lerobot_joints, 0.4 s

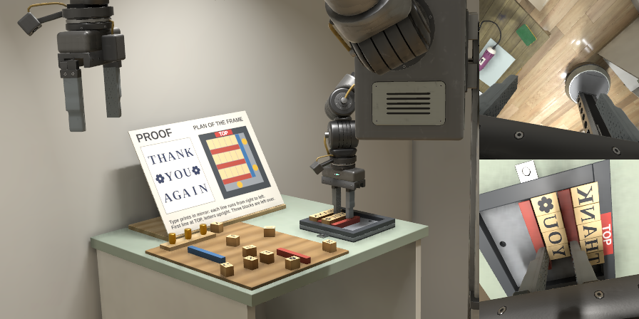R joints 43 83 -94 110 -42 -21 51, 253 -527 40, 1 0 -100, 84 -54 1, 31. L joints -27 135 24 104 -68 35 131, 461 469 456, 0 0 -100, 0 -100 0, 110. Torso joints 905. Camera -31 1496 621, 26 -94 -21, -97 -26 -4
{"right_j1.pos": 43.0, "right_j2.pos": 83.0, "right_j3.pos": -94.0, "right_j4.pos": 110.5, "right_j5.pos": -41.8, "right_j6.pos": -21.1, "right_j7.pos": 50.8, "right_grip.pos": 28, "left_j1.pos": -27.1, "left_j2.pos": 134.6, "left_j3.pos": 24.0, "left_j4.pos": 103.9, "left_j5.pos": -68.3, "left_j6.pos": 34.7, "left_j7.pos": 130.8, "left_grip.pos": 100, "t1.pos": 904.8}

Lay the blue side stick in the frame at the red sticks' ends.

{"right_j1.pos": 45.3, "right_j2.pos": 85.0, "right_j3.pos": -91.9, "right_j4.pos": 114.3, "right_j5.pos": -46.8, "right_j6.pos": -21.2, "right_j7.pos": 52.0, "right_grip.pos": 28, "left_j1.pos": -27.1, "left_j2.pos": 134.6, "left_j3.pos": 24.0, "left_j4.pos": 103.9, "left_j5.pos": -68.3, "left_j6.pos": 34.7, "left_j7.pos": 130.8, "left_grip.pos": 100, "t1.pos": 904.8}
